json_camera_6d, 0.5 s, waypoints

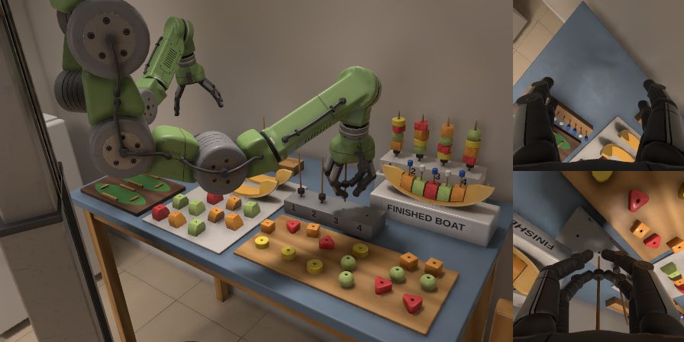R 208 38 993, 5 78 62, -99 13 -8, 10, tips 18 -14 146, 18 12 146, -18 15 146, -18 -16 146. L -194 -219 1454, 16 80 58, 98 -19 -1, 126, tips 18 74 147, 18 -74 147, -18 -74 147, -18 74 147. Base. Camera 583, -8 -90 -43
{"right": {"position": [0.208, 0.038, 0.993], "rotation": [0.139, 0.612, -0.779, -0.989, 0.126, -0.077], "gripper": 0.010, "thumb": [0.018, -0.014, 0.146], "index": [0.018, 0.012, 0.146], "middle": [-0.018, 0.015, 0.146], "ring": [-0.018, -0.016, 0.146]}, "left": {"position": [-0.194, -0.219, 1.454], "rotation": [-0.102, -0.576, 0.811, 0.982, -0.190, -0.012], "gripper": 0.126, "thumb": [0.018, 0.074, 0.147], "index": [0.018, -0.074, 0.147], "middle": [-0.018, -0.074, 0.147], "ring": [-0.018, 0.074, 0.147]}, "base": [0.000, 0.000, 0.000]}

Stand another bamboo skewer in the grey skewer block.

{"right": {"position": [0.209, 0.046, 1.004], "rotation": [0.139, 0.610, -0.780, -0.989, 0.129, -0.076], "gripper": 0.010, "thumb": [0.018, -0.014, 0.146], "index": [0.018, 0.012, 0.146], "middle": [-0.018, 0.013, 0.146], "ring": [-0.018, -0.014, 0.146]}, "left": {"position": [-0.195, -0.219, 1.455], "rotation": [-0.102, -0.575, 0.812, 0.982, -0.191, -0.012], "gripper": 0.126, "thumb": [0.018, 0.074, 0.147], "index": [0.018, -0.074, 0.147], "middle": [-0.018, -0.074, 0.147], "ring": [-0.018, 0.074, 0.147]}, "base": [0.000, 0.000, 0.000]}
